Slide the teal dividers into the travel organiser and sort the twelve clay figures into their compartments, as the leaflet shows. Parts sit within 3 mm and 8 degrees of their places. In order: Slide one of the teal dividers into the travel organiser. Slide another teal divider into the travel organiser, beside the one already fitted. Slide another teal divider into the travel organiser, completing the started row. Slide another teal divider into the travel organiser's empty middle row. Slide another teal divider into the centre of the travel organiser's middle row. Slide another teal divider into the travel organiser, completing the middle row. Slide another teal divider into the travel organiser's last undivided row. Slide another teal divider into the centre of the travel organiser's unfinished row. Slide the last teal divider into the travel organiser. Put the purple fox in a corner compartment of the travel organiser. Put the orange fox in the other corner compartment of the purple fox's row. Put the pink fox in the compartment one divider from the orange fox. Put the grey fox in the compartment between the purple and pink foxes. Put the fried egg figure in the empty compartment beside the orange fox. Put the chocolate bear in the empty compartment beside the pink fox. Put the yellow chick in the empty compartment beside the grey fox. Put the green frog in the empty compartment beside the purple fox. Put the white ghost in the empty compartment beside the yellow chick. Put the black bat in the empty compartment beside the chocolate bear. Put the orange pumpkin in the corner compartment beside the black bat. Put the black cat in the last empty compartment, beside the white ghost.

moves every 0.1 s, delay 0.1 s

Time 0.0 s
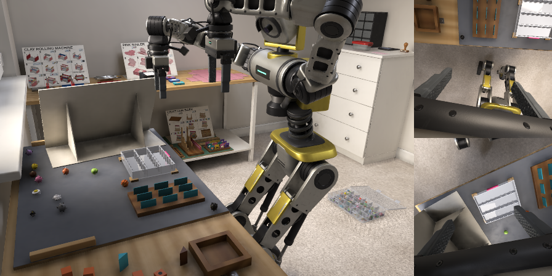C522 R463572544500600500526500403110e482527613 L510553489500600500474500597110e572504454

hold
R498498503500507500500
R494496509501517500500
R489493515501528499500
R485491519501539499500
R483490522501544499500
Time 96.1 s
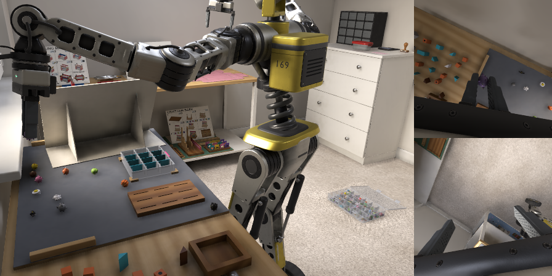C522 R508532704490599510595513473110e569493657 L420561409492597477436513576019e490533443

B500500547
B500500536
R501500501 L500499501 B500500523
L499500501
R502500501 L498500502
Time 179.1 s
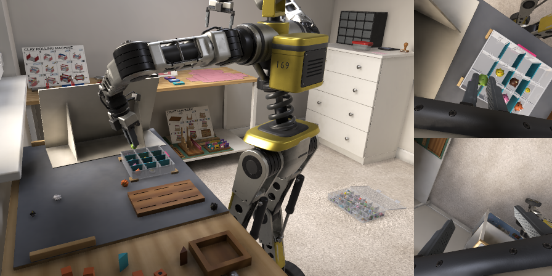C522 R516532706490599511594513468110e577493657 L440616538524595519563500422017e457533469

L507509506500512500500
L502506502500505500500
L501502501
hold
hold
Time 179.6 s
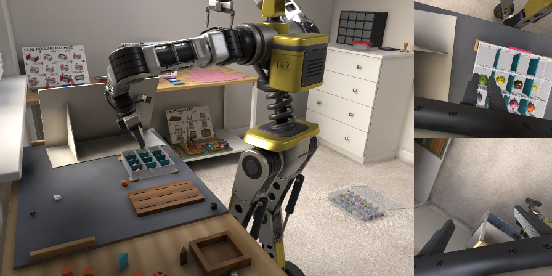C522 R516532706490599511594513468110e577493657 L444619542528595513542500409017e453536474

L500503499
L500508498e498499502
L500513499e497499504
L499515500
L500514500
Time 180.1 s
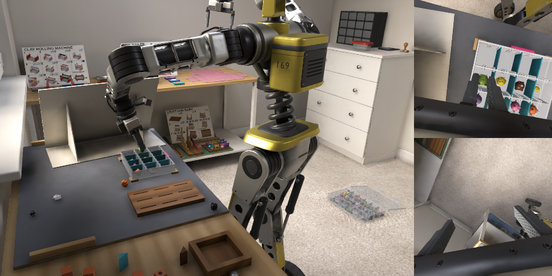C522 R516532706490599511594513468110e577493657 L444622541528595513542500409017e452536475

L500510500
L500505500
L500502500
L500501500
hold
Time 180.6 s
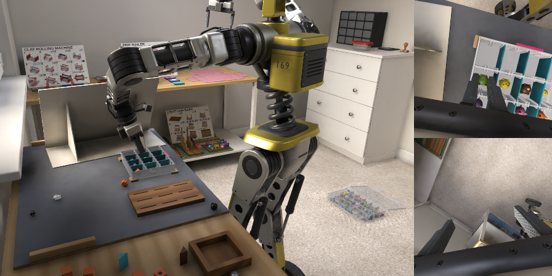C522 R516532706490599511594513468110e577493657 L444627541528595513542500409017e451537477

hold
L500500500500500500510
L500500500500500500503
hold
hold
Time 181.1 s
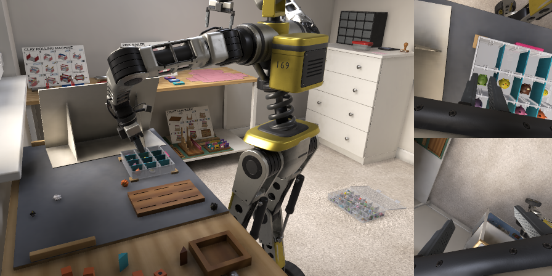C522 R516532706490599511594513468110e577493657 L444627541528595513542500409020e451537477

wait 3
L500499500
L500497500
hold
hold
L500500500500500500497
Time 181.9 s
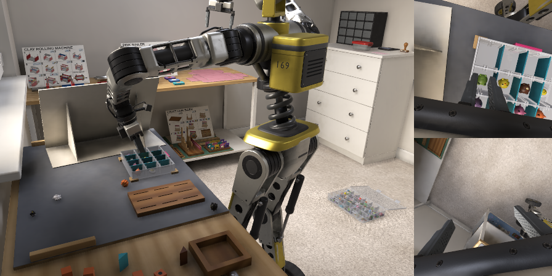C522 R516532706490599511594513468110e577493657 L444626541528595513542500409020e452537477

hold
hold
hold
L499493500
L499485499500499500500
L496482496500496501500
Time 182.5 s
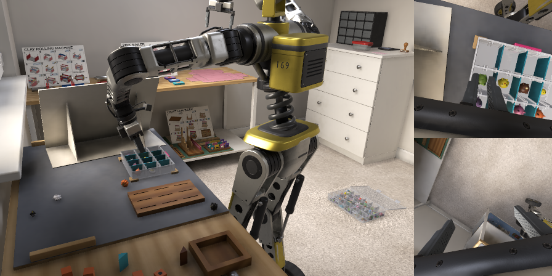C522 R516532706490599511594513468110e577493657 L444624541528595513542500409017e452536475

L493483490499492501500
L484490479498483502500
L476497469498473503513
L470501460497466504500
L466501455496462504500
